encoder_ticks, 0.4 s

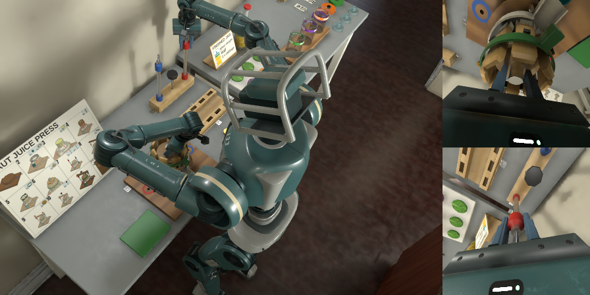R joints 98 33 -106 42 -77 87 -128, 618 -366 241, 0 -1 -100, 71 70 -1, 29. L joints 96 14 -110 122 -112 85 -49, 361 34 165, 35 12 -93, -34 94 0, 35. Torso joints 455. Base. Camera -175 659 1395, 26 -50 -82, -80 -59 11
3159,2426,842,2520,1168,3042,597,29,3145,2206,797,3433,776,3013,1491,35,455,0,0,2048

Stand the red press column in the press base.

3245,2432,857,2551,1169,3129,622,19,3161,2212,814,3442,799,3022,1485,40,455,0,0,2048
